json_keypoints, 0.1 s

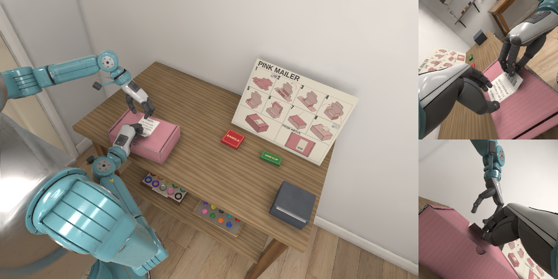R 452 15 96, 74 10 -66, 66 9 75, 0, tips 15 41 124, 21 53 125, 4 52 124. L 525 52 123, 0 0 -100, -12 99 0, 37, tips 15 -21 124, 21 -73 126, 5 -73 125. Base. Camera -12 -474 841, 60 25 -76, 47 -88 8
{"right": {"points": [363.4, 2.6, 176.1, 445.7, 13.7, 88.9, 458.9, 15.5, 103.9], "thumb": [15.4, 41.3, 123.6], "index": [20.8, 52.7, 124.7], "middle": [3.8, 52.1, 124.5]}, "left": {"points": [525.3, 52.2, 242.8, 521.4, 80.5, 122.8, 528.5, 23.7, 122.8], "thumb": [14.9, -21.0, 124.2], "index": [20.9, -73.3, 125.6], "middle": [4.5, -73.1, 125.2]}, "base": [0.0, 0.0, 0.000]}

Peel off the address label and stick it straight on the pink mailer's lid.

{"right": {"points": [364.2, 3.3, 175.2, 446.4, 14.4, 87.9, 459.6, 16.2, 102.9], "thumb": [17.2, 50.0, 120.4], "index": [20.1, 45.5, 121.6], "middle": [4.1, 48.1, 122.6]}, "left": {"points": [523.6, 29.8, 221.8, 520.2, 58.0, 101.8, 526.4, 1.0, 101.9], "thumb": [15.1, -20.8, 124.2]}, "base": [0.1, 0.0, 0.000]}
